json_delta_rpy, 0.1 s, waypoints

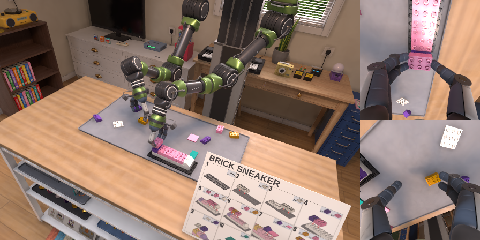R 607 -245 972, -1 -2 -100, -45 -89 2, 76, tips 0 -47 145, 12 46 146, -12 46 146. L 709 -84 946, -4 1 -100, 100 -3 -4, 41, tips 0 29 144, 12 -29 146, -12 -29 147. Base. Camera 1371 286 1662, -73 -30 -61, -43 90 8

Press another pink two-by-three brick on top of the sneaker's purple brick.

{"right": {"position": {"x": -0.1, "y": 0.7, "z": -0.2}, "rotation": {"roll": 0.0, "pitch": -0.1, "yaw": 0.2}, "grip": 0.61, "thumb": {"thumb_x": 0.0, "thumb_y": -0.4, "thumb_z": 0.0}, "index": {"index_x": 0.0, "index_y": 0.4, "index_z": 0.0}, "middle": {"middle_x": 0.0, "middle_y": 0.8, "middle_z": -0.1}}, "left": {"position": {"x": 1.7, "y": 0.4, "z": -5.5}, "rotation": {"roll": -0.1, "pitch": -0.4, "yaw": 0.1}, "grip": 0.21, "thumb": {"thumb_x": 0.0, "thumb_y": -24.2, "thumb_z": -8.2}, "index": {"index_x": 0.0, "index_y": 20.8, "index_z": -5.8}, "middle": {"middle_x": 0.0, "middle_y": 21.7, "middle_z": -6.0}}, "base": {"forward": 0.2, "left": -0.2, "turn_left": 0.0}}
